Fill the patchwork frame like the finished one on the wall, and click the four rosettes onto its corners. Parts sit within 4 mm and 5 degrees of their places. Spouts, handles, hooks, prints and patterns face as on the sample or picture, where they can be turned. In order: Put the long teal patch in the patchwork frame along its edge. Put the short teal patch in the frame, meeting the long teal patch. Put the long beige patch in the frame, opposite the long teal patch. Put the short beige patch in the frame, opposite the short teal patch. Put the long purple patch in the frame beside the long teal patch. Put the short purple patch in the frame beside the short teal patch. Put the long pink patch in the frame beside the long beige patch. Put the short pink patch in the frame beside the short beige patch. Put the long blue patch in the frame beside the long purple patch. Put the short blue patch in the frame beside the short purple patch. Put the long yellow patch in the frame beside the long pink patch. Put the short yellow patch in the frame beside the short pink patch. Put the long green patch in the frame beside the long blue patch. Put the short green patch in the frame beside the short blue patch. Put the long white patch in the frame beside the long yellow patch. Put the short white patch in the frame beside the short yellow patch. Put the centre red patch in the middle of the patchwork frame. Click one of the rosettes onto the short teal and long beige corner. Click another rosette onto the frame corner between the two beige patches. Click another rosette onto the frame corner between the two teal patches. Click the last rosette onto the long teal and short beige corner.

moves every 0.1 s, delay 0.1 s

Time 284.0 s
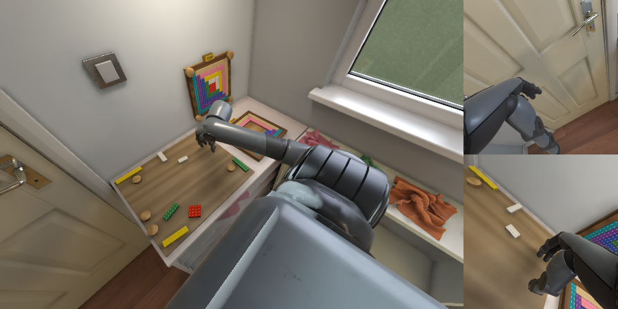C550 R472639379510599492428513568049t517514624i526579625m506579624r487540567e563598324 L340599217501600500576499435096t517513622i529394623m506393625r482393621e420598159 E450551

R452500479502500502500
R452500479501501502500
R452500479501501502500
R452499479502500502500
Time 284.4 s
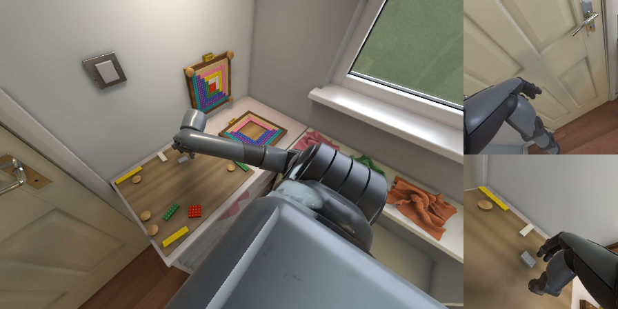C550 R453639372508600494429510569049t517514624i526579625m506579624r487540567e552602326 L340599217501600500576499435096t517513622i529394623m506393625r482393621e420598159 E450551

R452499479502500502500
R452500479502501502500
R452500478502501502500
R452500478
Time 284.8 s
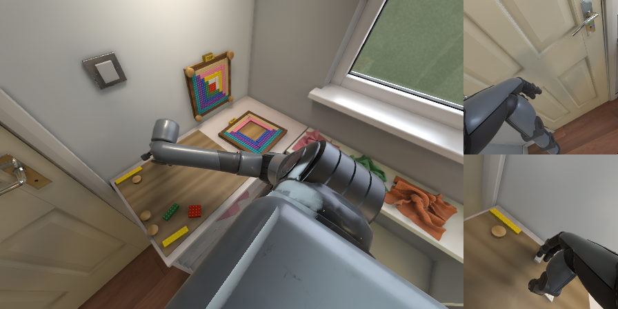C550 R432639363505600497429506570049t517514624i526579625m506579624r487540567e535605326 L340599217501600500576499435096t517513622i529394623m506393625r482393621e420598159 E450551

R452499479501500502500
R452500479502501503500e460496495
R453501479
R455503480502500502500
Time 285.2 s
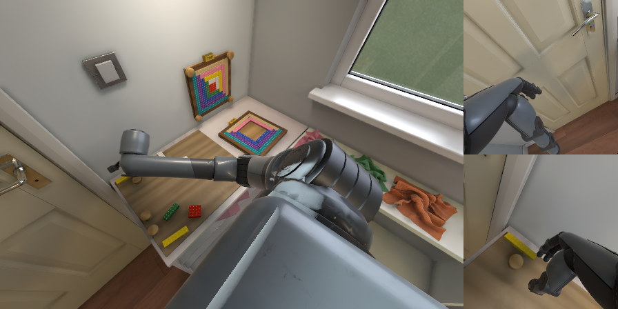C550 R408640353503600499430503571049t517514624i526579625m506579624r487540567e512604324 L340599217501600500576499435096t517513622i529394623m506393625r482393621e420598159 E450551

R460505483502500502500
R472508488
R485509493
R495507498
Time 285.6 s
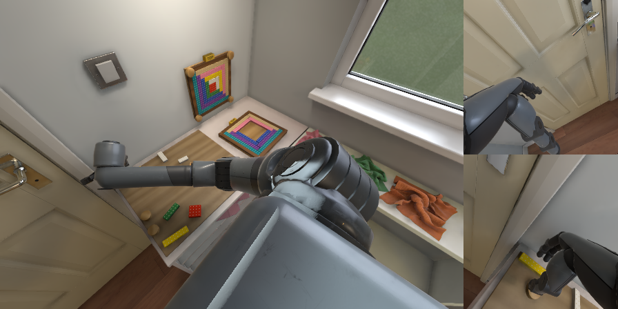C550 R395643348502600500430501571049t517514624i526579625m506579624r487540567e501602320 L340599217501600500576499435096t517513622i529394623m506393625r482393621e420598159 E450551

R499503499500500501500
R500502500
hold
hold
